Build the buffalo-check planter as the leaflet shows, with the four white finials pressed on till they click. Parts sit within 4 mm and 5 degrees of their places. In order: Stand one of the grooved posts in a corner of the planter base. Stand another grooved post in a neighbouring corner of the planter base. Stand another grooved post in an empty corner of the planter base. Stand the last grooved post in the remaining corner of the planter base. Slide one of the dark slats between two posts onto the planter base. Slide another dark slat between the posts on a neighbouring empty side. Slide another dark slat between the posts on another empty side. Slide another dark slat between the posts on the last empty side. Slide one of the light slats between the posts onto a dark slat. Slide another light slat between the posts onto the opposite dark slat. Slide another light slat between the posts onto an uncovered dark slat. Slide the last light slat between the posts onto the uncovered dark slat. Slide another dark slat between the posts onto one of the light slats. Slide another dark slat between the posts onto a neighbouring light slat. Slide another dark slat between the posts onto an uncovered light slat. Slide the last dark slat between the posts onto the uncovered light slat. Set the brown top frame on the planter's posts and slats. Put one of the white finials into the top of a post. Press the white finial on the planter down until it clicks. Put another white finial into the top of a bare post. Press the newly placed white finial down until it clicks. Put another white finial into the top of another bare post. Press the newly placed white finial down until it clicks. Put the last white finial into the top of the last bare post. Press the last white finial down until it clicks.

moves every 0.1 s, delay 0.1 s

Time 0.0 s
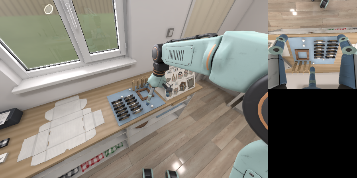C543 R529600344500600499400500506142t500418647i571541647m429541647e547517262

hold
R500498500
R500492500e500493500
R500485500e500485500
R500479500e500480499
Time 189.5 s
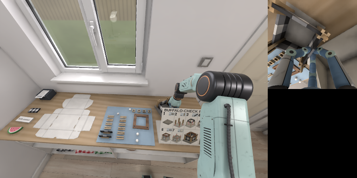C543 R583671365500600498537498407005t500486645i506506645m493506645e568549304

Rt500492501i509503501m492503501
Rt500495501i508503501
Rt500499501i505501501m495502501
Ri503501501
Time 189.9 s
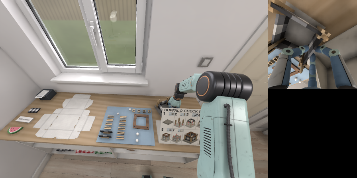C543 R583671365500600498537498407021t500479646i515509646m485509646e568549304

hold
hold
R500489500i501500500
R499476500500499500500
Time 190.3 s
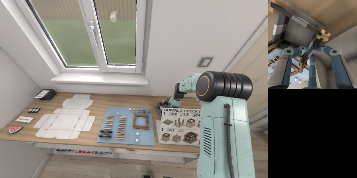C543 R583669365500600498537498407023t500480647i517510647m483510646e567548303

R495464501500497500500
R490460501500495500500
R483464502500489500500
R476472503499484501500
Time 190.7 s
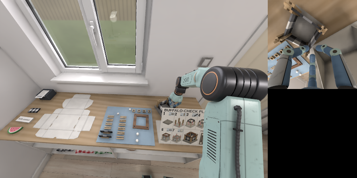C543 R578653365501600499545499411023t500480647i517510647m483510646e564539297

R471480503499482501500
R467485503500481500500
R465490502500481500500
R464494501500481501500
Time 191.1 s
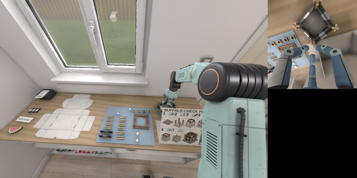C543 R565647366501600498568498427023t500480647i517510647m483510646e558536295

R464496500500481501500
R464498499500482501500
R464501498500482500500
R464502498500481500500
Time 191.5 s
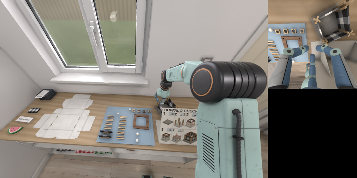C543 R549646366501600499586499449023t500480647i517510647m483510646e551535294

R463503497500481501500
R463504496500481501500
R464505495500481501500
R465506495500481501500
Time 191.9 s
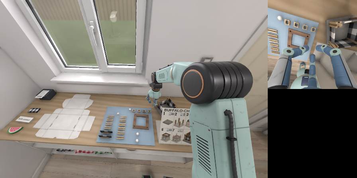C543 R533647364500600499597499475023t500480647i517510647m483510646e544535294

R464507494500481500500
R465507493500482500500
R465507493500482501500
R465508492500481501500
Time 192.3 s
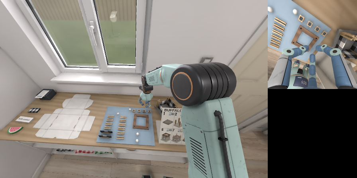C543 R518650362500600499600500503023t500480647i517510647m483510646e538536294

R466509491500481500500
R466509491500482500500
R466510490500481501500
R467510490500481501500
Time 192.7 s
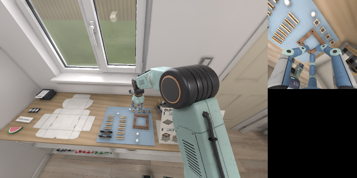C543 R503654357500600499595500532023t500480647i517510647m483510646e530539294

R467510489500482501500
R467510488500482500500
R467510488500481500500
R467511487500481501500
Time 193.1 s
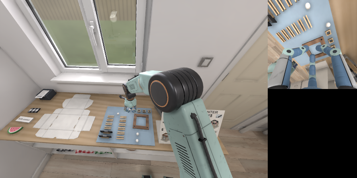C543 R489659352501600499582500557023t500480647i517510647m483510646e523541294

R468512487500481501500
R469512486500481500500
R469512485500481500500
R469512485500482501500
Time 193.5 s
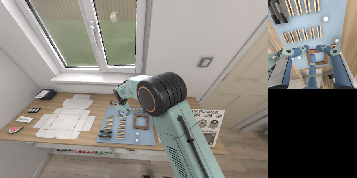C543 R475664346501600499563500578023t500480647i517510647m483510646e515545293

R469512484500482501500
R470512484501481500500
R471513483501481500500
R470513482500481501500
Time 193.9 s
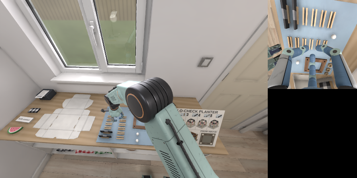C543 R462669339500600500539500592023t500480647i517510647m483510646e507549292

R471513482500481501500
R472514481500482500500
R472515480500484500500
R472515480500486500500
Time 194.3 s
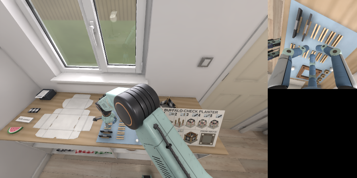C543 R450675331500600500513500599023t500480647i517510647m483510646e499554289

R476514481500492500500
R482512484
R490507491500500501500
hold
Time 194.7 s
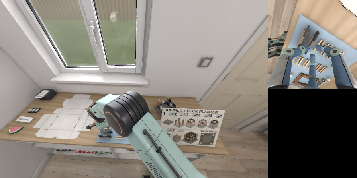C543 R442680325500600500505500600023t500480647i517510647m483510646e493558287

hold
hold
hold
R500505500
R500511500
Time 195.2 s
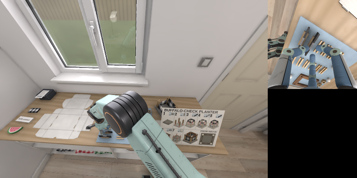C543 R442680325500600500506500600023t500480647i517510647m483510646e493558287

R500516500
R500517500
R501515500
R501512500
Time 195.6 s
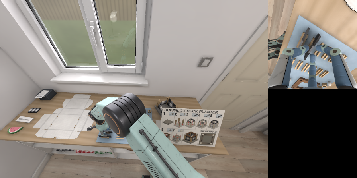C543 R442687325500600500506500600023t500480647i517510647m483510646e491562289

R500507500
hold
hold
hold
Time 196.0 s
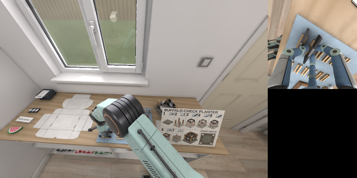C543 R442689325500600500506500600023t500480647i517510647m483510646e491564289

hold
Rt500505500i496497500m503498500
hold
Rt500505500i495497500m503498500
Rt500505500i495498500m503498500
Rt500505500i495498500m503498500
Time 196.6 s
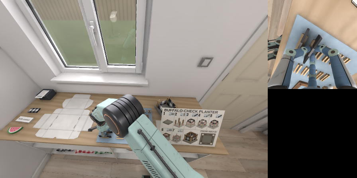C543 R442689325500600500506500600013t500486647i513507647m486508646e491564289

Rt500505500i495497500m504498501
Rt500500499i500499499m504498500
Rt500499499m504497500
Rm505496499
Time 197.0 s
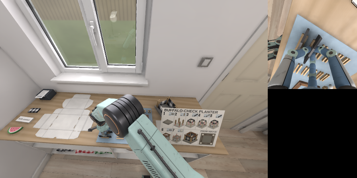C543 R442689325500600500506500600009t500487647i510507647m490507647e491563289

Rm505496500
Rm505496499
Rt500507497i493496496m509494495
Rt500522487i475486481m525484478
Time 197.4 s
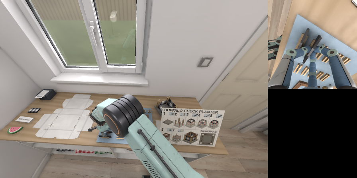C543 R442689325500600500506500600006t500486647i510506646m494505647e491564289

Rt500534475i463479463m536478459
Rt500536471i463478458m537476453
Rt500535472i464478460
Rt500534473
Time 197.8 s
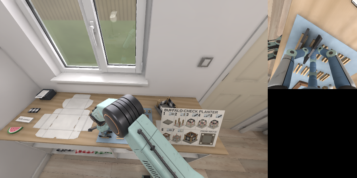C543 R442689325500600500506500600000t500489645i506505643m497504645e491564289

hold
hold
R501490500
R504479502
R514469507500499500500
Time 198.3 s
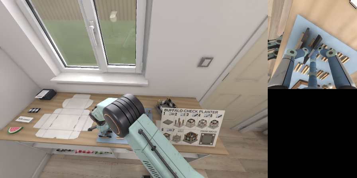C543 R443685325500600500506500600000t500489645i506505643m497504645e492560289

R524466513500498500500
R534469518499497500500
R539474520499496499500
R542478522500495499500
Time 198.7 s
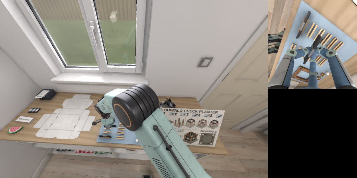C543 R456672332500600500501500600000t500489645i506505643m497504645e503549289

R544481523500495499500
R545483524500496499500
R545485524500496499500
R545486523500495500500
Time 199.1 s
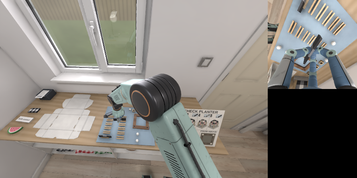C543 R475664342500600500494500600000t500489645i506505643m497504645e515543292

R546487524500495500500
R547488524500496499500
R546489524500496499500
R546490524500496499500
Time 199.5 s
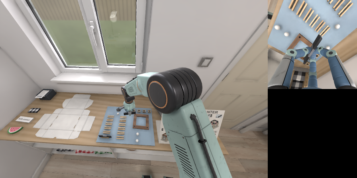C543 R495659352500600500487500599000t500489645i506505643m497504645e526540294

R546491524500495499500
R546492524500495499500
R547492525500496499500
R547493524500496500500
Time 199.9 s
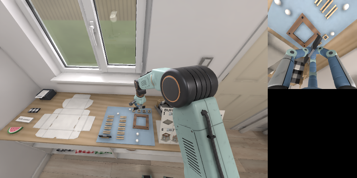C543 R515655363500600499481501598000t500489645i506505643m497504645e536540297

R547493524500496500500
R547494525500496499500
R547495525500495499500
R547496524500495499500
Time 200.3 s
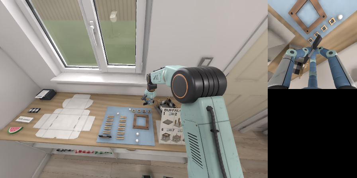C543 R536653374500600499474501597000t500489645i506505643m497504645e545543301

R547497524501496499500
R547499524501496500500
R547500524500496500500
R547502524500496499500
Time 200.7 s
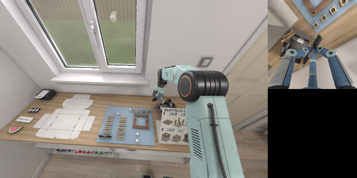C543 R556652384500600499468501595000t500489645i506505643m497504645e554550307

R543505523500496499500
R532509517
R522511511
R510507505
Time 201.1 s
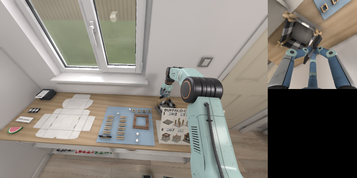C543 R571655392500600499464501593000t500489645i506505643m497504645e561561312

R503503502
hold
hold
hold
hold
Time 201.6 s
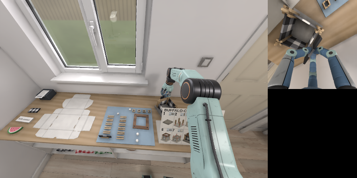C543 R571656392501600499464501593000t500489645i506505643m497504645e562561312

hold
R500507500501501500500
R501514500502501501500
R501515500
R500513500
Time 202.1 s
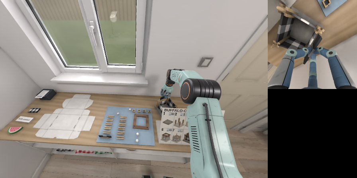C543 R572661392500600501465499594000t500489645i506505643m497504645e562562313

R500510500
R500509500
R500510500
R500512500
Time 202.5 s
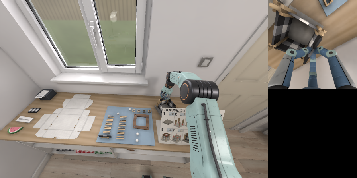C543 R572665392500600501465499594000t500489645i506505643m497504645e562565314

R500513500
R500512500
R500510500
R500508500
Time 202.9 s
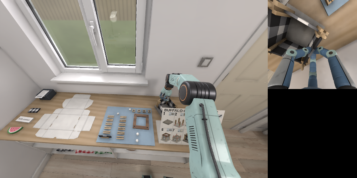C543 R572670392500600501465499594000t500489645i506505643m497504645e562567315

hold
hold
R500501500t500527481i471482472m531480468
Rt500510495i488493493m512492492
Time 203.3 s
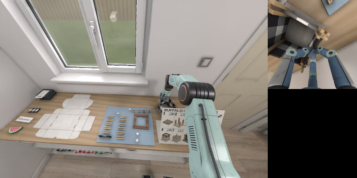C543 R572671392500600501465499594000t500489645i506505643m497505645e562568315

Rt500499500i501500500m499500500
Rt500497500i502501500m498501500
Rt500496500i504502500m496502500
Rt500492500i506503501m490504500
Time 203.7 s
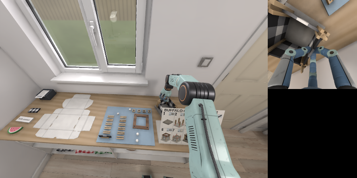C543 R572671392500600501465499594007t500485645i509506644m494506646e562568315

Rt500491501i507503502m489504501
Rt500497501i506503502
hold
Ri503501501
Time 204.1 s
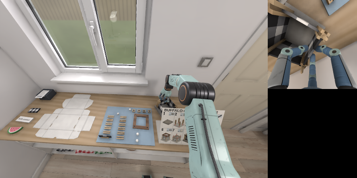C543 R572671392500600501465499594023t500479646i515509646m484510647e562568315

hold
hold
R500488500
R499475499
R492463495500501500500
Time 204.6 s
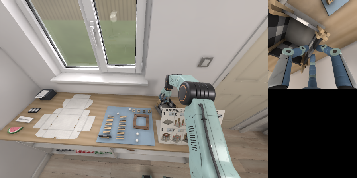C543 R572667392500600501465499594024t500480646i517510646m483510647e562565314

R483458489500503500500
R471462483500504500500
R461471477500504500500
R454483474499504500500
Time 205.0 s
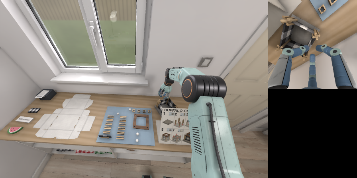C543 R562651387500600502469499595024t500480646i517510646m483510647e556549306

R451491472499504500500
R451497472499504500500
R452500472499504501500
R452504472499505501500
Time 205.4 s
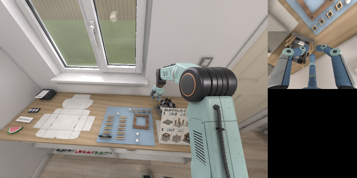C543 R542648375501600501475499597024t500480646i517510646m483510647e547540299

R452506472500505501500
R451508472500504500500
R451509472500504500500
R452511472499504501500
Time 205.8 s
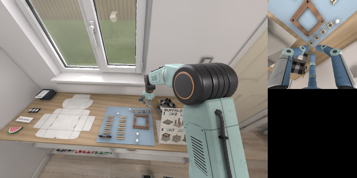C543 R521651362501600501482499598024t500480646i517510646m483510647e537536294

R453512472499504501500
R453513473500504501500
R453514473500504501500
R453515472499504501500
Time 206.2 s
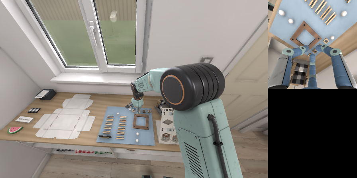C543 R500656350500600501488499599024t500480646i517510646m483510647e528536291

R454515473499504501500
R454516473500504500500
R453517473500505500500
R453518473500505501500
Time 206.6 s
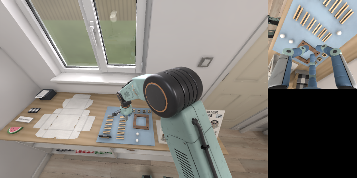C543 R480663338501600501494499600024t500480646i517510646m483510647e516539289

R453518473500504501500
R454518473499504501500
R455519473499504501500
R455521474500504501500
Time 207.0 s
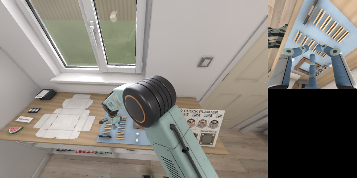C543 R460671326501600500501500600024t500480646i517510646m483510647e503546286

R457521475500503501500
R466518480500502501500
R476514486
R488508493
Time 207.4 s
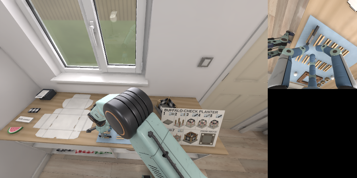C543 R444679317500600500505500600024t500480646i517510646m483510647e493553284

hold
hold
hold
hold
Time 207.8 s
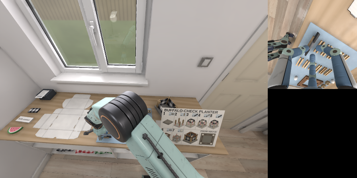C543 R442680316500600500505500600024t500480646i517510646m483510647e492554284

R500505500
R500510500
R500514501
R500517501
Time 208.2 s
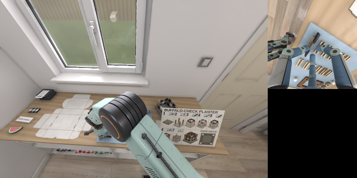C543 R442683316500600500505500600024t500480646i517510646m483510647e491557285

R500516500
R500513499
R500506500
hold
